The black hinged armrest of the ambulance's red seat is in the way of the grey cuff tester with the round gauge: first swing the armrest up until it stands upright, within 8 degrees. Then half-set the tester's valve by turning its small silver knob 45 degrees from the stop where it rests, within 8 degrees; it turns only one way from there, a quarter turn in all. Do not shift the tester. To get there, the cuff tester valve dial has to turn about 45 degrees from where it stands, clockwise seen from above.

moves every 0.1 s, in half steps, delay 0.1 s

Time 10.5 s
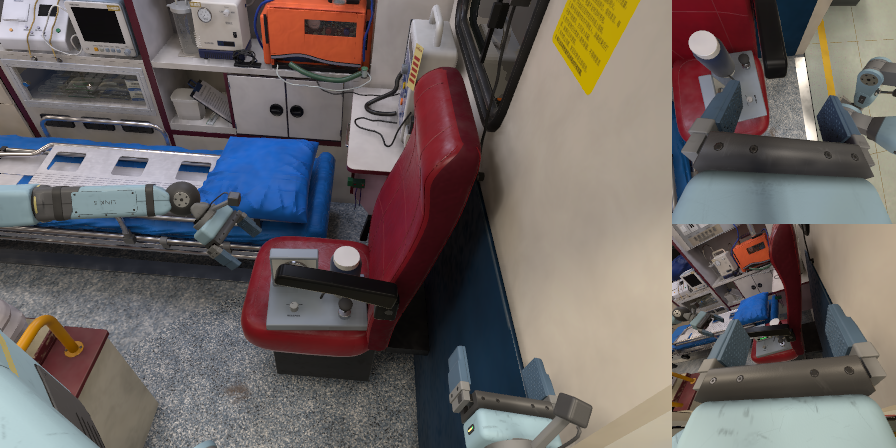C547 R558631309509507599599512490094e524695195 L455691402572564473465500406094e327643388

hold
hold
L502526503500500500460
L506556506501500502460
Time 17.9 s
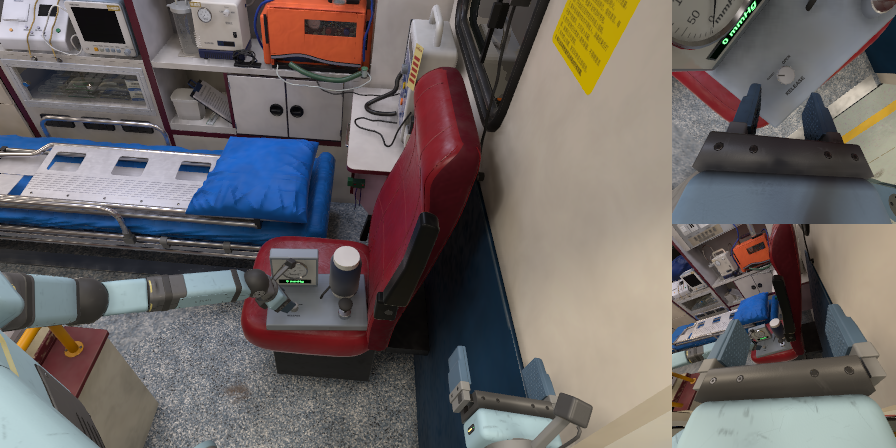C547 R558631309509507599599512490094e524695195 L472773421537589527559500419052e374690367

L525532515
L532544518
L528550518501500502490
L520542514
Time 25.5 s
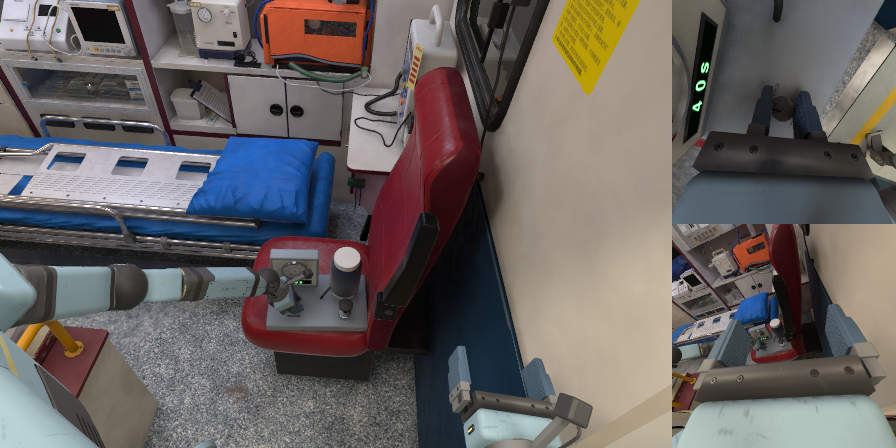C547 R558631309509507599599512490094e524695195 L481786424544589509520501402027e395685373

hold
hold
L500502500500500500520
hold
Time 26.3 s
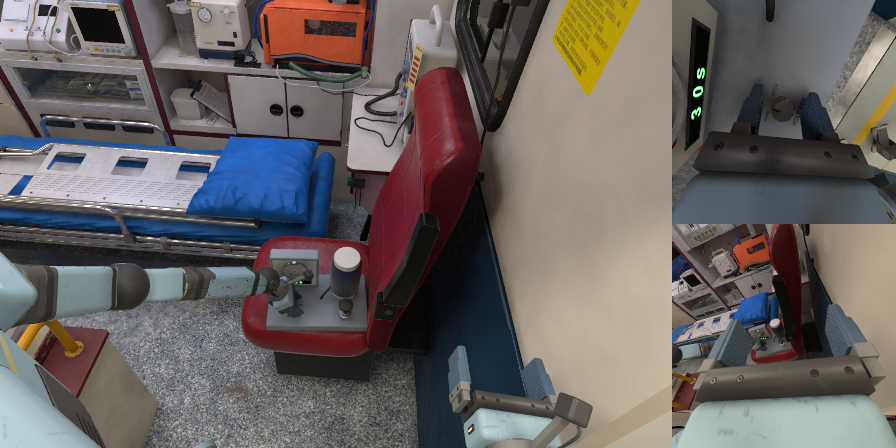C547 R558631309509507599599512490094e524695195 L481786424545589507516500401057e395685374

L481458495500500500519
L470438485
L467424476500500500510
L467424466
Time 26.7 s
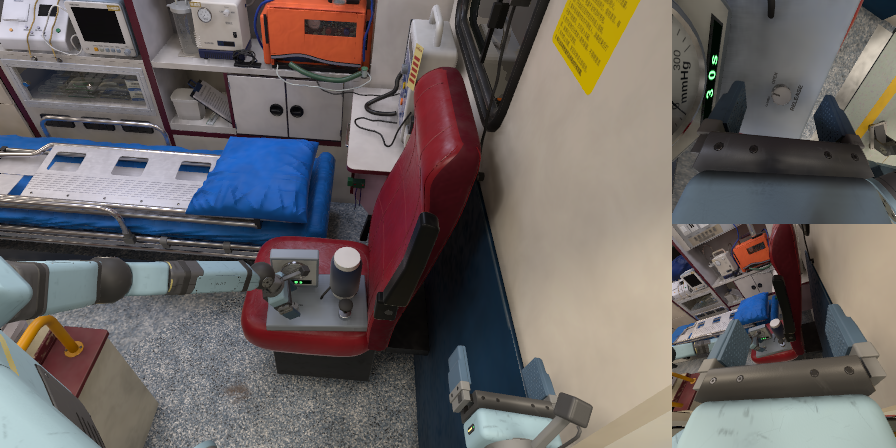C547 R558631309509507599599512490094e524695195 L476776422544589508516501401093e377681378

L474434465
L485464476
L496490493
L502500499
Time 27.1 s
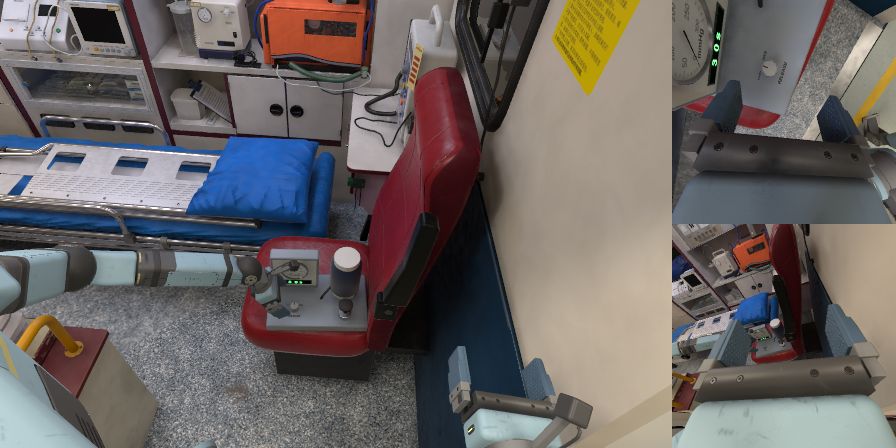C547 R558631309509507599599512490094e524695195 L471764416544589508516501401094e367678380

hold
hold
hold
hold
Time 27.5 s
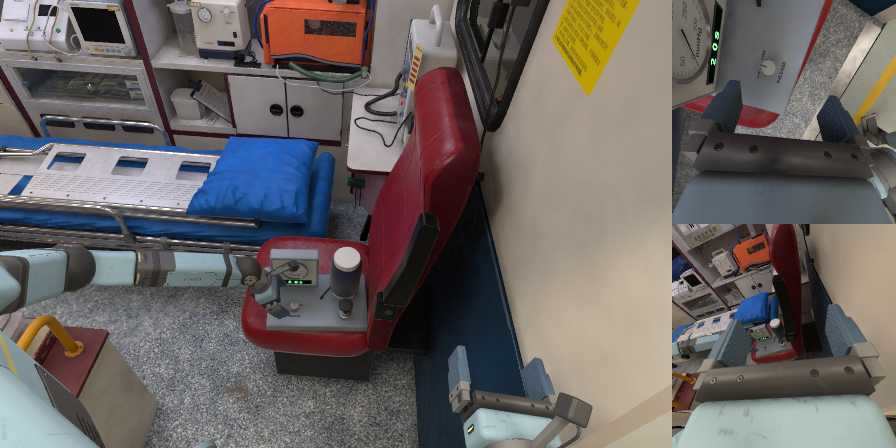C547 R558631309509507599599512490094e524695195 L471764416544589508516501401094e367678380

hold
hold
hold
hold
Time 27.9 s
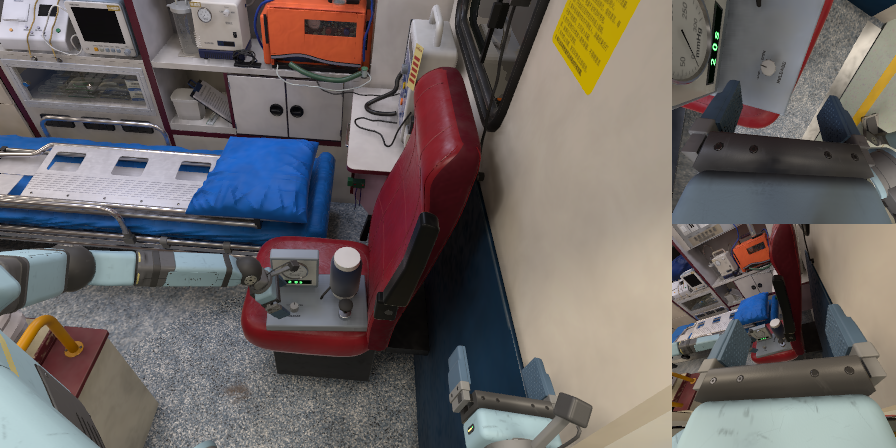C547 R558631309509507599599512490094e524695195 L471764416545589508516501401094e367678380

hold
hold
hold
hold
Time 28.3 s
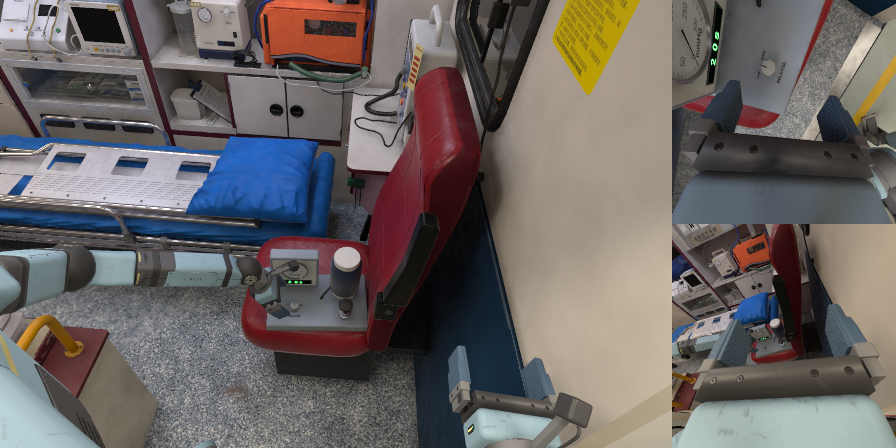C547 R558631309509507599599512490094e524695195 L471764416545589508516501401094e367678380

hold
hold
hold
hold
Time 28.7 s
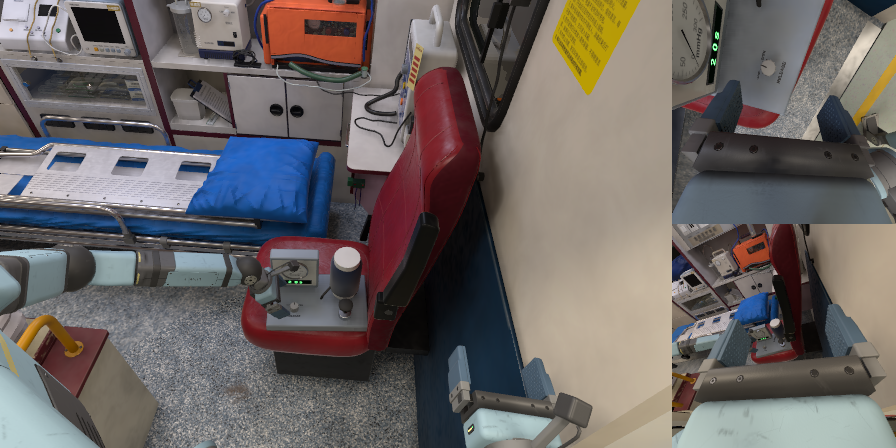C547 R558631309509507599599512490094e524695195 L471764416545589508516501401094e367678380

done
